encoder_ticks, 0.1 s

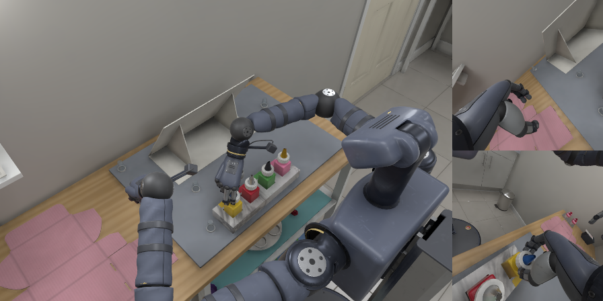R joints 86 13 -87 90 112 -65 -46, 421 104 994, -1 1 -100, -46 89 1, 33, tips 15 23 124, 24 70 125, 5 71 125, -10 43 56, -22 42 51. L joints 103 80 -83 117 81 -74 33, 493 348 1114, 1 0 -100, -100 10 -1, 48, tips 15 -15 125, 24 -78 126, 6 -78 125, -10 -41 66, -21 -39 59. Torso joints 698. Base. Camera -85 600 1985, 50 -45 -74, -67 -74 1
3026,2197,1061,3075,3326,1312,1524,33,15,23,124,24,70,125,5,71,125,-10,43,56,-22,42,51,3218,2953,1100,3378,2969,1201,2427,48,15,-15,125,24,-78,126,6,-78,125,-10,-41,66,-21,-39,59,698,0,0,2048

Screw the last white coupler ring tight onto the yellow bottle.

3028,2204,1055,3089,3312,1332,1558,18,16,50,115,22,57,121,5,57,120,-11,43,56,-22,41,50,3219,2953,1100,3377,2970,1200,2427,47,15,-15,125,24,-78,126,6,-79,126,-10,-41,66,-21,-39,59,697,0,0,2048
